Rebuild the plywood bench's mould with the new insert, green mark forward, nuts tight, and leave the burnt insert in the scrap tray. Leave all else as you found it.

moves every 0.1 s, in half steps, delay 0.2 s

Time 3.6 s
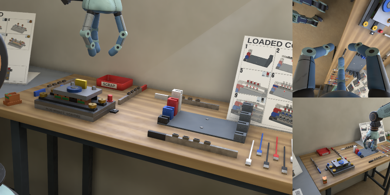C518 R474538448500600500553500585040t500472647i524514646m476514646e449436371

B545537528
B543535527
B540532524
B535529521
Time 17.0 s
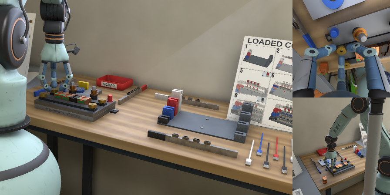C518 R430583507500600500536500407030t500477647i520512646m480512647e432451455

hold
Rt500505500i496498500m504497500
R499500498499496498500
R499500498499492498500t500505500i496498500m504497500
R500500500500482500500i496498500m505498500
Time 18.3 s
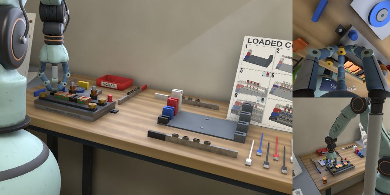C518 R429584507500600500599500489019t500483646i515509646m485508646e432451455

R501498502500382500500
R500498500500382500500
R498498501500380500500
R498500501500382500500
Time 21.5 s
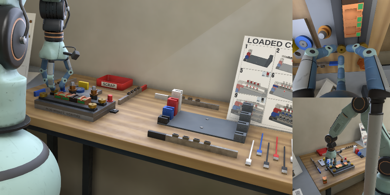C518 R430582507500600500410500457028t500478646i519511646m481511646e432450454

R500500500500616500500t500499500m499500500
R500500500501618502500
R500500500501616502500
R500500500500618500500
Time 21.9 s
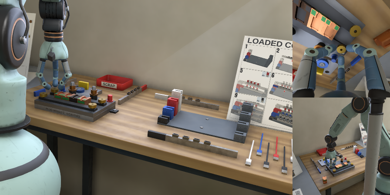C518 R429582507501600500409501542029t500477646i519511646m481511646e432450454

R500500500498620501500
R500500500501618502500
R500500500501616502500
R500500500500618500500
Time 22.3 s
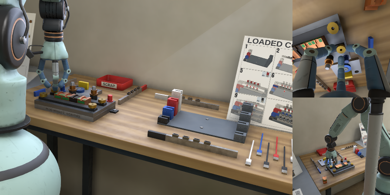C518 R429582507500600500476500597030t500477646i519511646m480511646e432450454

R500500500500618500500
R500500500500616500500
R500500500501616502500
R500500500501616502500
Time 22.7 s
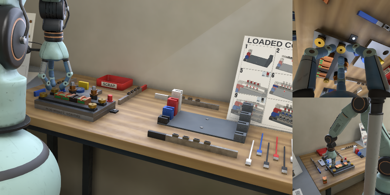C518 R429582507501600500560500580030t500477646i519511646m480511646e432450454

R500498500500616500500
R500500500500618500500
R500500500500618500500
R500502500500616500500
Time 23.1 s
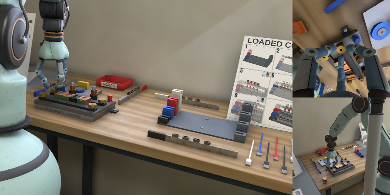C518 R429581507501600500600499504030t500477646i519511646m480511646e432450454

R500506500500616500500
R500512500500616500500
R500514500500608500500
R500510500500568500500
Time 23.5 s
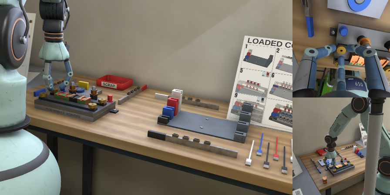C518 R429582507500600499567499425030t500477646i519511646m480511646e432450454

hold
R500500500502504499500
hold
hold
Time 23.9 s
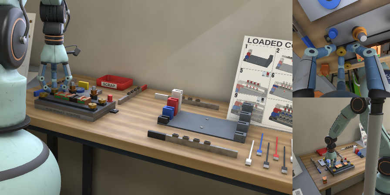C518 R430584507500600499531499405030t500477646i519511646m480511646e432451456

R500500500500498500500t500504500i497498500m504498500
R499500498500496500500
R499500498500492500500t500504500m504498500
R500500500500482500500t500504500i497498500m504498500
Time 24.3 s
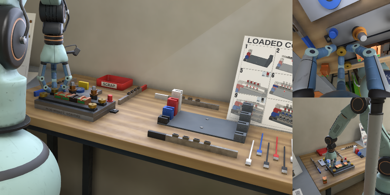C518 R429584507501600500532500405026t500479646i518511646m482510646e432451455

R500500500500454500500t500500501i501500500m504498500
R502500499500426500500t500503499i496497498m505498498
R502500499500406500500t500509495i488492494m513494493
R500500500500394500500t500516492i481488489m519490488
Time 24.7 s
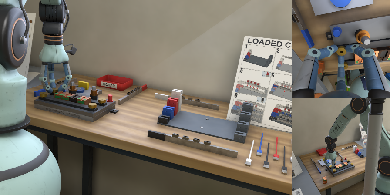C518 R429584507501600500554500416023t500481647i517511647m484509647e432451455

R501500502500390500500t500516492i481488489m520490488
R501500502499388498500i482488489
R500500500499390498500
R500500500500390500500
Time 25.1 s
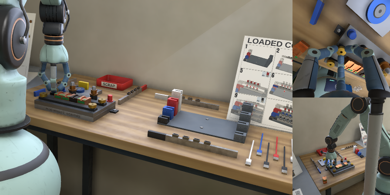C518 R430584507500600500598500480019t500482646i515509646m485508646e432451455

R500500500500390500500
R500500500500388500500
R500500500500390500500
R500500500499390498500
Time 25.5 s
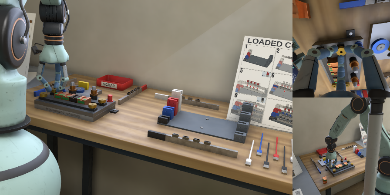C518 R430584507501600500581499559019t500483646i515509646m485508646e432451455

R498500501499390498500
R498500501500388500500
R500500500500388500500
R499500498499390498500
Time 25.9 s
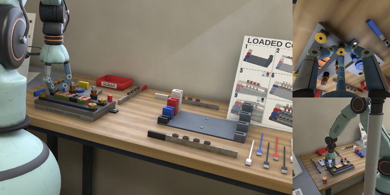C518 R430584507501600500511500599019t500482646i515509646m485508646e432451455

R499500498499390498500
R500500500500388500500
R500500500500388500500
R499500498499388498500
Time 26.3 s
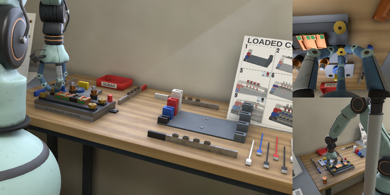C518 R430584507501600500434500575019t500482646i515509646m485508646e432451455

R499500498499390498500
R500500500500390500500
R500500500500390500500
R500500500500388500500
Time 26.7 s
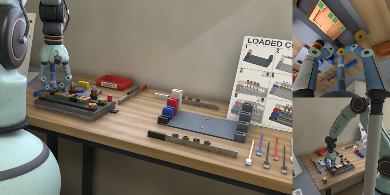C518 R429584507500600500400500502019t500482646i515509646m485508646e432451455

R500500500500390500500
R502500499500390500500
R502500499502390499500
R500500500502398499500
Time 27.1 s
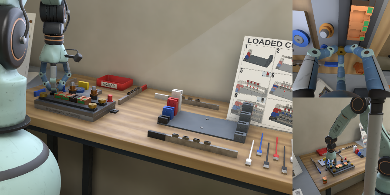C518 R429584507500600500432500427019t500482646i515509646m485508646e432451455

R500500500499434498500
hold
R500500500500496500500
hold
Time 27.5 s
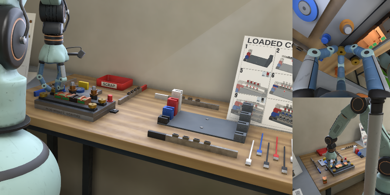C518 R429584507501600499485500401019t500482646i515509646m485508646e432451455

hold
R500492500500512500500t500511495i487491493m515493492
R502482499500528500500t500504498i495497498m505498498
R502480499500558500500t500499500i500501500m499500500
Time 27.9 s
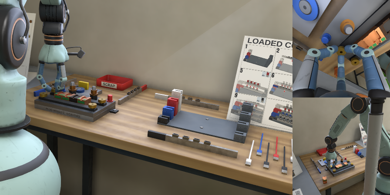C518 R429584507501600500484500401019t500482646i515509646m485508646e432451455

R500482500501588502500t500496500i503503500m496501500
R500488500501606502500t500493501i506504501m493504501
R498492497500610500500t500495501i505503501m495503501
R497496492498612501500m497502501
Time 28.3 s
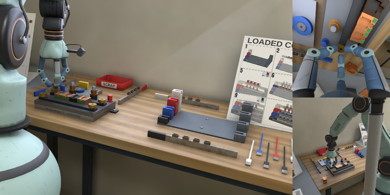C518 R429580507500600500438500422021t500481646i516509645m484508646e432449453

R495498489498614501500i502501501
R495500486500612500500m499501500
R495500486500612500500
R495500486500614500500
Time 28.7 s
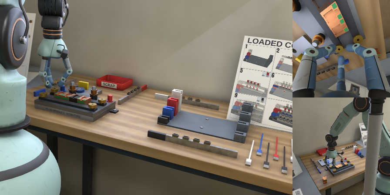C518 R429579505500600500400500495029t500477646i519511646m481511647e432448451

R495500489498612501500
R495500489499614503500
R494500487500614500500
R495500486500614500500
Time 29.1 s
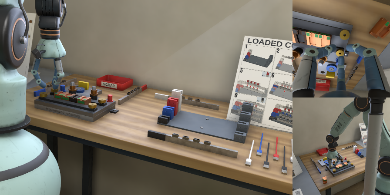C518 R428579503500600500430500572030t500477647i520511647m480511646e432447450

R495500486500612500500
R496500488499612503500
R495500489499614503500
R494500487500616500500
